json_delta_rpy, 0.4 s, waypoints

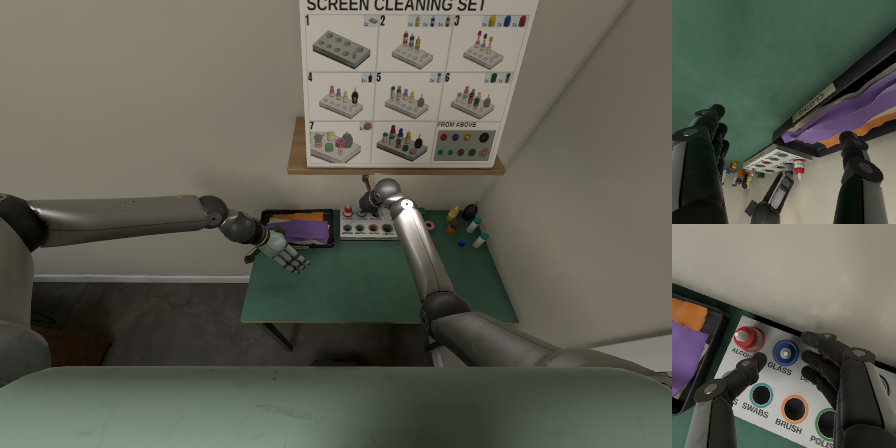R 706 -103 77, 45 18 -87, 42 -91 3, 39, tips 0 -29 145, 23 28 147, 0 28 147, -23 27 147. L 518 150 93, 23 -39 -89, 85 52 -1, 126, tips 0 75 145, 23 -74 147, 0 -74 147, -23 -74 147. Base. Head 0 54. Camera 129 1 783, 58 0 -81, 0 -100 0

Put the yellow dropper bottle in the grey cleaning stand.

{"right": {"position": {"x": -27.3, "y": -17.4, "z": 23.2}, "rotation": {"roll": 2.1, "pitch": -1.4, "yaw": -5.4}, "thumb": {"thumb_x": 0.0, "thumb_y": -0.2, "thumb_z": -0.1}, "index": {"index_x": 0.0, "index_y": -0.6, "index_z": -0.5}, "middle": {"middle_x": 0.0, "middle_y": 0.1, "middle_z": -0.2}, "ring": {"ring_x": 0.0, "ring_y": 0.1, "ring_z": -0.1}}, "left": {"position": {"x": -0.2, "y": -0.1, "z": 0.1}, "thumb": {"thumb_x": 0.0, "thumb_y": -0.3, "thumb_z": 0.3}, "index": {"index_x": 0.0, "index_y": -0.1, "index_z": 0.0}, "middle": {"middle_x": 0.0, "middle_y": 0.6, "middle_z": 0.3}, "ring": {"ring_x": 0.0, "ring_y": -0.2, "ring_z": 0.1}}, "base": {"forward": 0.0, "left": -0.1, "turn_left": 0.0}}
